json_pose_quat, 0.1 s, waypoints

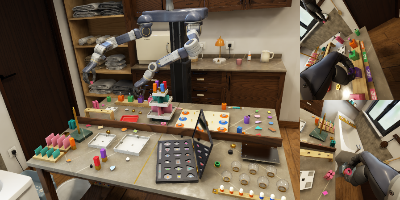R 647 -356 221, 4 -2 -100, 94 -34 5, 18, tips 14 27 124, 24 59 126, 6 61 126, -10 43 56, -22 42 51. L 465 -65 86, 2 -2 -100, -50 87 -3, 15, tips 16 -31 124, 23 -59 125, 6 -63 125, -10 -42 56, -21 -41 51. Base. Camera 1787 873 752, -77 -50 -40, -51 86 -9
{"right": {"position": [0.647, -0.356, 0.221], "rotation": [0.019, 0.818, 0.574, 0.013], "gripper": 0.018, "thumb": [0.014, 0.027, 0.124], "index": [0.024, 0.059, 0.126], "middle": [0.006, 0.061, 0.126], "ring": [-0.010, 0.043, 0.056], "little": [-0.022, 0.042, 0.051]}, "left": {"position": [0.465, -0.065, 0.086], "rotation": [0.007, -0.256, 0.967, -0.011], "gripper": 0.015, "thumb": [0.016, -0.031, 0.124], "index": [0.023, -0.059, 0.125], "middle": [0.006, -0.063, 0.125], "ring": [-0.010, -0.042, 0.056], "little": [-0.021, -0.041, 0.051]}, "base": [0.000, 0.000, 0.000]}

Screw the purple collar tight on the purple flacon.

{"right": {"position": [0.647, -0.355, 0.222], "rotation": [0.019, 0.818, 0.575, 0.013], "gripper": 0.003, "thumb": [0.016, 0.040, 0.121], "index": [0.022, 0.053, 0.124], "middle": [0.006, 0.052, 0.122], "ring": [-0.010, 0.042, 0.056]}, "left": {"position": [0.468, -0.067, 0.087], "rotation": [0.006, -0.255, 0.967, -0.013], "gripper": 0.000, "thumb": [0.015, -0.047, 0.119], "index": [0.022, -0.050, 0.122], "middle": [0.006, -0.055, 0.122]}}
